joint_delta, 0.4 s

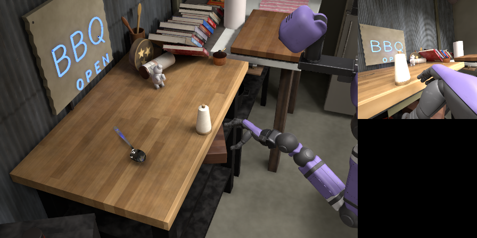R joints 29 -12 134 -16 -44 57, 458 -141 932, 80 22 -56, 49 -78 39, 87, tips 15 -3 122, 21 98 121, 4 99 123, -13 100 120, -28 97 101. Torso joints 180. Base. Camera 160 1006 1982, 32 -71 -63, -93 -38 -5

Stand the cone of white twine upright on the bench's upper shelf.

R488662508506274626499t500499499i500500500m500500500r500500500l500500500
